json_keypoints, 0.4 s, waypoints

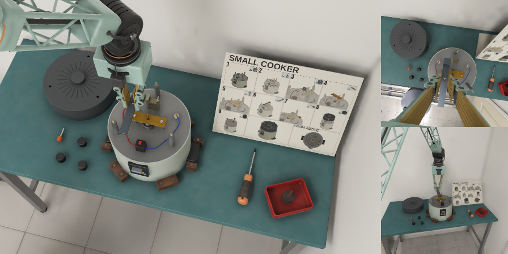R 724 -378 1050, 0 2 -100, 1 -100 -2, 21. Base. Camera 168 -679 2141, 43 10 -90, 24 -97 0
{"arm": {"points": [724.2, -379.5, 1170.1, 724.2, -357.3, 1050.4, 724.5, -398.0, 1049.8]}, "base": [0.0, 0.0, 0.000]}

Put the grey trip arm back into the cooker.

{"arm": {"points": [726.8, -413.3, 1125.9, 726.6, -403.7, 1005.9, 726.8, -423.7, 1006.0]}}
